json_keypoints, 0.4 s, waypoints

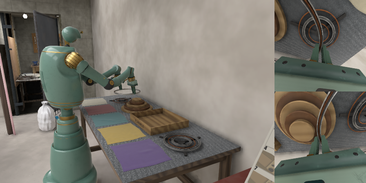R 591 -121 140, 19 1 -98, -7 100 -1, 10. L 567 130 139, 19 2 -98, -8 100 0, 10. Base. Camera -232 -1661 540, 47 85 -22, 87 -49 -1
{"right": {"points": [568.3, -121.5, 257.4, 592.4, -135.7, 139.8, 590.2, -105.9, 139.5]}, "left": {"points": [544.4, 128.1, 256.5, 565.8, 145.5, 138.7, 568.3, 115.5, 138.6]}, "base": [0.0, 0.0, 0.000]}

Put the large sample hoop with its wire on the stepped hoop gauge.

{"right": {"points": [567.4, -123.8, 257.5, 591.2, -132.8, 139.8, 589.5, -112.9, 139.7]}, "left": {"points": [544.1, 125.6, 257.6, 566.1, 138.2, 139.9, 567.9, 118.0, 139.8]}, "base": [0.2, -4.9, -0.001]}
